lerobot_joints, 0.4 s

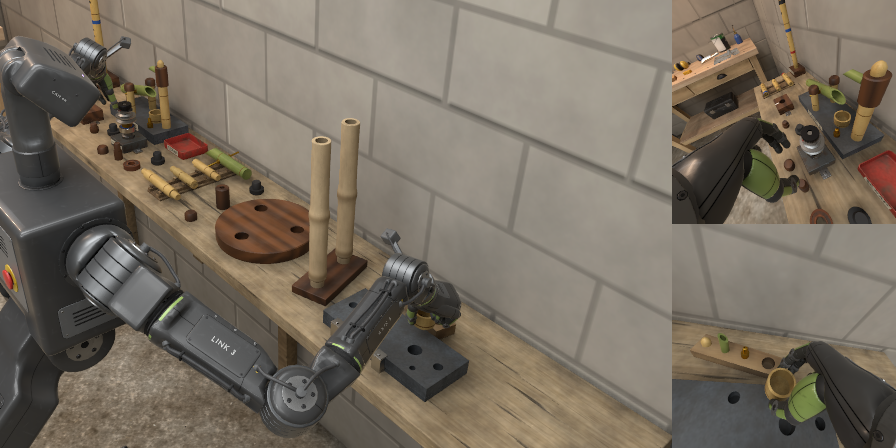R joints 38 56 -25 90 57 -66 41, 570 -383 81, 10 33 -94, 94 -33 -2, 38, tips 15 20 124, 24 72 126, 6 72 125, -10 43 56, -22 42 51. L joints 48 68 -13 61 30 -82 68, 468 739 174, 31 -1 -95, -1 -100 0, 42, tips 15 -18 124, 24 -75 125, 6 -75 125, -10 -40 66, -21 -39 59. Torso joints 343. Base. Camera -298 -1071 971, 57 63 -53, 76 -65 4
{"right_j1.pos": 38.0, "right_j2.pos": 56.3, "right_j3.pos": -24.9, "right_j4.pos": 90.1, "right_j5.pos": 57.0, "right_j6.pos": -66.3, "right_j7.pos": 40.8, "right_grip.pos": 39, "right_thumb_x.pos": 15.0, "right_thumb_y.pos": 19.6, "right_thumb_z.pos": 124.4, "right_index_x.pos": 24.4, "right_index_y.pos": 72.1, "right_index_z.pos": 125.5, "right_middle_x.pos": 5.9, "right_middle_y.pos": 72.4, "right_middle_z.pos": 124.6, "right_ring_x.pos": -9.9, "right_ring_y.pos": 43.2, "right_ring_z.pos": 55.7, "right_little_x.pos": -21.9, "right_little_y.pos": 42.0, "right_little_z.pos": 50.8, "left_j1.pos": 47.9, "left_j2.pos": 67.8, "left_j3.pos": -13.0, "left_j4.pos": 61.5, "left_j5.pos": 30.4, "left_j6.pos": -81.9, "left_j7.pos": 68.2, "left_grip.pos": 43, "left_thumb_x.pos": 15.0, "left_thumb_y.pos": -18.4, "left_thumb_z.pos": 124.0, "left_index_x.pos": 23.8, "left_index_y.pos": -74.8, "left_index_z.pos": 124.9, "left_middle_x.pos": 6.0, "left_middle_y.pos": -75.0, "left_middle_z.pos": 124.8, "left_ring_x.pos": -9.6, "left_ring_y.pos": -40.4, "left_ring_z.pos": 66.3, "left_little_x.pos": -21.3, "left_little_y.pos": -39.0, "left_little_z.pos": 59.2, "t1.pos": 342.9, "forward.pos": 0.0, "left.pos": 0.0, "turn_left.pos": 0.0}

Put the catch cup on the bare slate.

{"right_j1.pos": 28.8, "right_j2.pos": 64.2, "right_j3.pos": -20.2, "right_j4.pos": 93.8, "right_j5.pos": 66.7, "right_j6.pos": -62.7, "right_j7.pos": 35.0, "right_grip.pos": 24, "right_thumb_x.pos": 17.0, "right_thumb_y.pos": 31.5, "right_thumb_z.pos": 122.4, "right_index_x.pos": 22.4, "right_index_y.pos": 63.1, "right_index_z.pos": 123.5, "right_middle_x.pos": 5.9, "right_middle_y.pos": 71.4, "right_middle_z.pos": 124.6, "right_ring_x.pos": -10.0, "right_ring_y.pos": 43.5, "right_ring_z.pos": 55.5, "right_little_x.pos": -21.6, "right_little_y.pos": 42.0, "right_little_z.pos": 50.8, "left_j1.pos": 48.1, "left_j2.pos": 67.6, "left_j3.pos": -13.2, "left_j4.pos": 61.3, "left_j5.pos": 30.2, "left_j6.pos": -81.9, "left_j7.pos": 68.2, "left_grip.pos": 44, "left_thumb_x.pos": 15.2, "left_thumb_y.pos": -18.1, "left_thumb_z.pos": 124.0, "left_index_x.pos": 23.8, "left_index_y.pos": -74.8, "left_index_z.pos": 124.9, "left_middle_x.pos": 6.0, "left_middle_y.pos": -75.2, "left_middle_z.pos": 124.9, "left_ring_x.pos": -9.7, "left_ring_y.pos": -40.5, "left_ring_z.pos": 66.5, "left_little_x.pos": -21.0, "left_little_y.pos": -39.0, "left_little_z.pos": 59.5, "t1.pos": 342.9, "forward.pos": 0.0, "left.pos": 0.2, "turn_left.pos": 0.0}
